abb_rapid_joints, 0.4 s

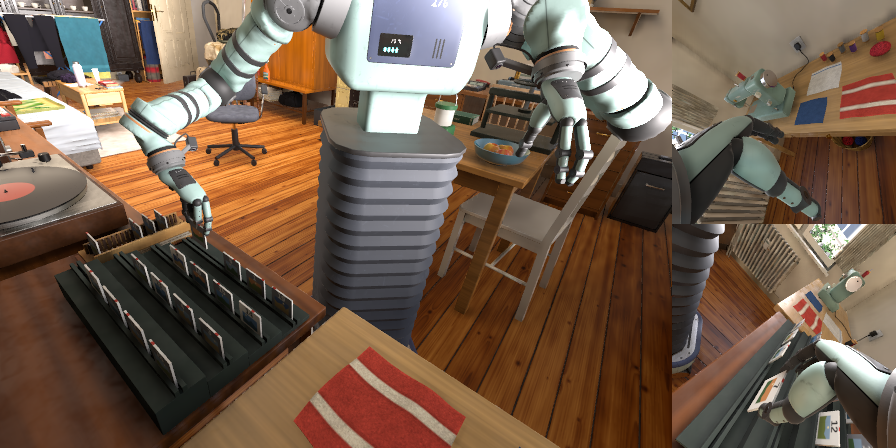R joints -31 37 23 113 100 -84 -36, 219 -429 850, -2 -2 -100, 73 68 -3, 30, tips 13 10 104, 13 68 105, 5 37 55. L joints 49 40 -42 136 93 -147 131, 389 113 1060, 0 0 -100, -100 0 0, 81, tips 13 10 103, 18 -89 104, 3 -90 105. Torso joints 329. Base. Camera 807 -256 1217, -84 15 -52, 13 99 7
T_ROB_R: MoveAbsJ [-31.0,37.3,23.1,113.2,99.6,-83.5,-35.8], vmax, fine, tool0;
T_ROB_R: g_MoveTo 30.1;
T_ROB_R: Set_thumb [12.9,9.6,104.4];
T_ROB_R: Set_index [13.2,67.8,105.0];
T_ROB_R: Set_middle [5.2,37.0,54.6];
T_ROB_L: MoveAbsJ [48.9,39.7,-41.5,135.5,93.4,-146.6,131.0], vmax, fine, tool0;
T_ROB_L: g_MoveTo 80.6;
T_ROB_L: Set_thumb [12.7,10.3,103.3];
T_ROB_L: Set_index [17.8,-89.1,104.3];
T_ROB_L: Set_middle [3.5,-89.6,105.2];
Set_torso [329.0];
Set_base [0.0,0.0,0.0];

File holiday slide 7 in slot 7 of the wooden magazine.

T_ROB_R: MoveAbsJ [-38.0,42.7,30.8,109.0,107.9,-86.3,-41.4], vmax, fine, tool0;
T_ROB_R: g_MoveTo 15.5;
T_ROB_R: Set_thumb [13.1,17.9,103.7];
T_ROB_R: Set_index [13.8,59.3,104.4];
T_ROB_R: Set_middle [5.2,37.5,53.5];
Set_base [0.0,-0.1,0.0];
